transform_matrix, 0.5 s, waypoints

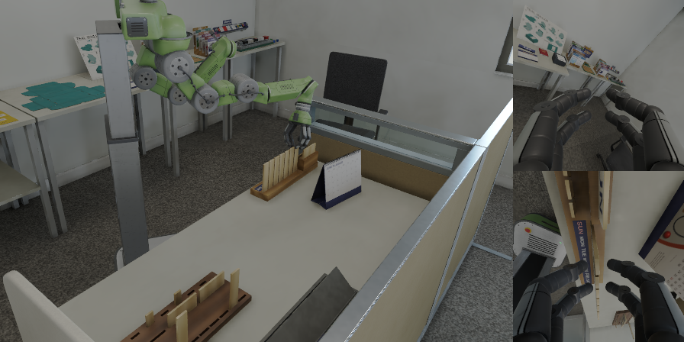R 584 -181 164, -27 -29 -92, 55 -83 10, 25, tips 18 -22 146, 18 20 147, -18 18 146, -18 -16 144. L 422 482 451, 11 98 -15, 82 0 58, 20, tips 19 18 147, 18 -18 147, -18 -18 147, -18 18 147. Base. Camera -148 -1664 939, 31 82 -48, 94 -33 4
right matrix: 0.788 0.551 -0.274 0.584 0.479 -0.829 -0.289 -0.181 -0.386 0.097 -0.917 0.164; gripper: 0.025; thumb: 0.018 -0.022 0.146; index: 0.018 0.020 0.147; middle: -0.018 0.018 0.146; ring: -0.018 -0.016 0.144
left matrix: -0.569 0.815 0.108 0.422 0.185 -0.001 0.983 0.482 0.801 0.579 -0.150 0.451; gripper: 0.020; thumb: 0.019 0.018 0.147; index: 0.018 -0.018 0.147; middle: -0.018 -0.018 0.147; ring: -0.018 0.018 0.147
base: 0.000 0.000 0.000

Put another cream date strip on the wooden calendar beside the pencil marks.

right matrix: 0.789 0.551 -0.273 0.584 0.479 -0.829 -0.289 -0.181 -0.386 0.097 -0.918 0.165; gripper: 0.048; thumb: 0.018 -0.033 0.147; index: 0.018 0.032 0.147; middle: -0.018 0.032 0.147; ring: -0.018 -0.033 0.146
left matrix: -0.570 0.815 0.108 0.422 0.184 -0.002 0.983 0.482 0.801 0.580 -0.149 0.451; index: 0.018 -0.018 0.146; ring: -0.018 0.019 0.147
